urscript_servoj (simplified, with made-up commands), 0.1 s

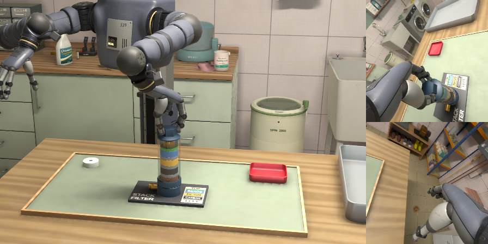R joints 81 15 -72 92 -134 94 -112, 594 8 241, 0 0 -100, 100 0 0, 96, tips 15 -12 123, 21 106 124, 4 106 125, -13 107 122, -28 104 102. L joints 102 45 -119 43 94 -116 152, 527 542 210, 0 0 -100, 94 -35 0, 30, tips 16 -23 124, 25 -68 126, 6 -68 125, -10 -43 56, -22 -42 50. Torso joints 746. Base. Camera 1604 1353 693, -77 -55 -33, -58 81 0
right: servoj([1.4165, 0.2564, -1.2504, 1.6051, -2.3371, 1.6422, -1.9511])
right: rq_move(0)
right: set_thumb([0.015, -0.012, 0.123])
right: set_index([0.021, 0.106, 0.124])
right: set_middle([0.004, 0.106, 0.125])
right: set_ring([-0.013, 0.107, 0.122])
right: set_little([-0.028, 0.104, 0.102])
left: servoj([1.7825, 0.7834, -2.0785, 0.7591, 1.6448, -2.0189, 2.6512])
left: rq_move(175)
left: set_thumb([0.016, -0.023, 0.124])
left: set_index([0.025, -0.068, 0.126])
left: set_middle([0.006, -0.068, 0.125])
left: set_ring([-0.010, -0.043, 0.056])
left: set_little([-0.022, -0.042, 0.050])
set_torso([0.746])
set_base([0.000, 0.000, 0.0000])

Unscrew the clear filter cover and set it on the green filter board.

right: servoj([1.4164, 0.2578, -1.2501, 1.6079, -2.3371, 1.6429, -1.9501])
left: servoj([1.7850, 0.7868, -2.0771, 0.7695, 1.6461, -2.0201, 2.6570])
left: rq_move(215)
left: set_thumb([0.016, -0.040, 0.120])
left: set_index([0.023, -0.058, 0.123])
left: set_middle([0.006, -0.061, 0.123])
left: set_little([-0.021, -0.041, 0.051])
set_base([0.000, 0.000, 0.0005])
